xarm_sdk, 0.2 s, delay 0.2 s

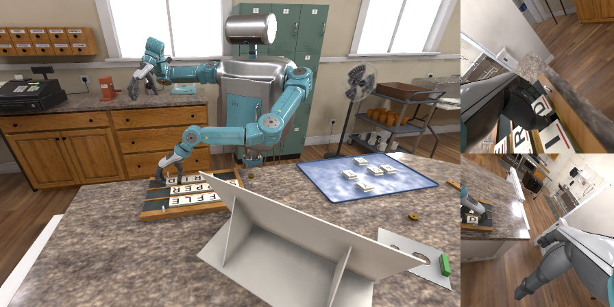R 421 -342 314, 0 0 -100, 100 0 0, 96, tips 15 -12 123, 21 106 124, 4 106 125. L 560 -62 36, 0 0 -100, -71 70 0, 42, tips 15 -18 125, 21 -75 126, 4 -75 125. Base. Camera 996 546 542, -71 -51 -48, -58 81 -1
right.set_servo_cartesian([420.5, -342.3, 314.3, 179.8, -0.1, 90.1])
right.set_gripper_position(850)
right.move_thumb(15.0, -12.0, 123.1)
right.move_index(21.2, 105.6, 124.2)
right.move_middle(4.1, 106.3, 125.3)
left.set_servo_cartesian([559.7, -62.1, 36.0, -180.0, -0.3, -134.6])
left.set_gripper_position(376)
left.move_thumb(15.2, -17.7, 124.5)
left.move_index(20.5, -75.1, 125.7)
left.move_middle(4.5, -75.3, 125.4)
base.move(0.0, 0.0, 0.0)

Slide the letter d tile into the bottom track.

right.set_servo_cartesian([420.7, -342.3, 314.3, 179.9, 0.0, 90.0])
left.set_servo_cartesian([549.2, -49.9, 36.8, -180.0, 0.2, -134.6])
left.set_gripper_position(453)
left.move_thumb(15.2, -13.4, 124.5)
left.move_index(20.5, -79.6, 125.7)
left.move_middle(4.5, -79.9, 125.4)
base.move(0.1, 0.0, 0.0)
